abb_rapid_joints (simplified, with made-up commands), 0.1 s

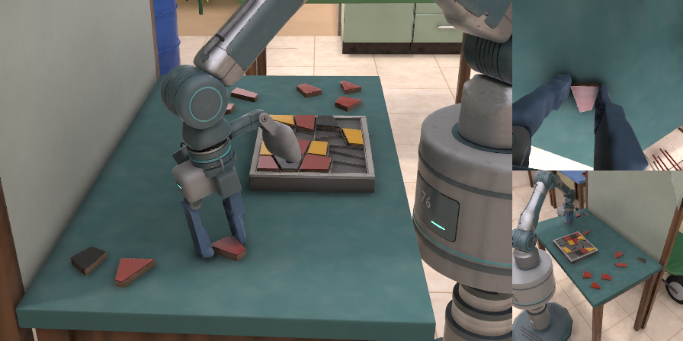R joints -11 46 84 0 62 -89, 602 108 21, -21 -3 -98, -96 -16 21, 43. Torso joints 140. Base. Camera 870 1006 604, -29 -85 -45, -94 33 -2
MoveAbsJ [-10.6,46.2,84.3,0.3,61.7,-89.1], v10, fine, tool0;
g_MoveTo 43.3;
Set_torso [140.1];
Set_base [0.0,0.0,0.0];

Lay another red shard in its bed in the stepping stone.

MoveAbsJ [-10.5,45.9,84.4,0.3,61.9,-89.2], v20, fine, tool0;
g_MoveTo 38.5;
Set_base [0.2,0.0,0.0];
